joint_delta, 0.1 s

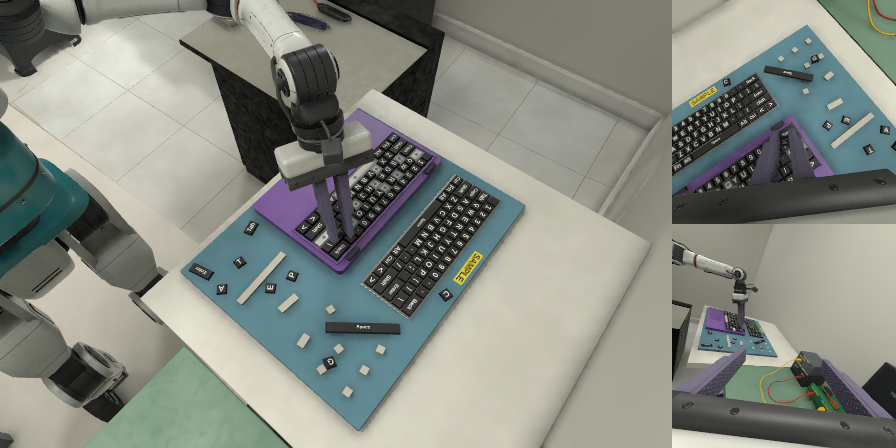R joints 6 28 28 129 -85 80 -50, 432 -206 1117, 54 82 -19, 83 -48 29, 128. L joints 52 66 -48 100 -102 79 -1, 518 359 931, 30 -16 -94, -47 -88 0, 16. Torso joints 380. Base. Camera 747 79 1559, -33 39 -86, 79 62 -2

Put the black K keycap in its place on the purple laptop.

L497511507466547501366497 B500500500
